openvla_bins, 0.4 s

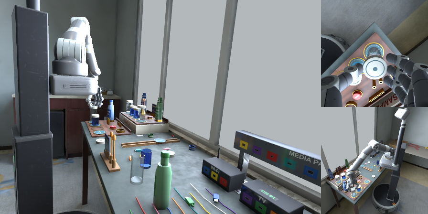R -552 -14 1517, -7 98 18, 30 -15 94, 53, tips 0 -38 175, 30 34 177, 0 39 178, -30 34 178. Base. Camera 421, 8 -98 -15

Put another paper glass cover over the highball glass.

128 133 129 128 128 128 65 128 128 128 128 128 128 128 128 128 128 128 128 128 128 128
